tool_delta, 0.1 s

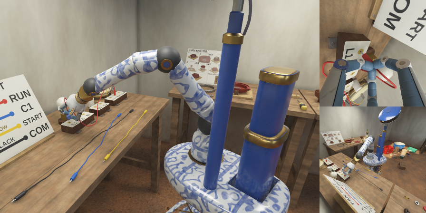R -421 450 947, -63 67 39, -58 -74 33, 1, tips 0 -7 130, 8 3 133, -9 3 133. Base. Camera 542, 1 39 92, 100 -3 0

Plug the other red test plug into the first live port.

R498499505501500500499t500506496i484493487m515494488 B500500500
